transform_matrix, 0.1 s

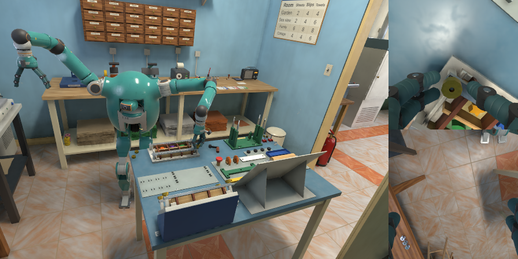R 373 -481 407, 0 0 -100, 0 100 0, 126, tips 0 -75 146, 12 74 147, -12 74 147. L 458 422 77, 0 0 -100, 69 -72 1, 31, tips 0 25 145, 12 -23 146, -12 -24 146. Base. Camera 1650 128 805, -87 19 -45, 17 98 9
right matrix: -1.000 0.001 0.000 0.373 0.001 1.000 0.001 -0.481 0.000 0.001 -1.000 0.407; gripper: 0.126; thumb: 0.000 -0.075 0.146; index: 0.012 0.074 0.147; middle: -0.012 0.074 0.147
left matrix: 0.722 0.692 0.005 0.458 0.692 -0.722 -0.003 0.422 0.001 0.006 -1.000 0.077; gripper: 0.031; thumb: 0.000 0.025 0.145; index: 0.012 -0.023 0.146; middle: -0.012 -0.024 0.146
base: 0.000 0.000 0.000

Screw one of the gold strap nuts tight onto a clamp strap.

right matrix: -1.000 0.001 0.001 0.373 0.001 1.000 0.001 -0.481 -0.001 0.001 -1.000 0.408
left matrix: 0.295 0.955 0.004 0.457 0.955 -0.295 -0.009 0.424 -0.008 0.007 -1.000 0.077; index: 0.012 -0.024 0.146
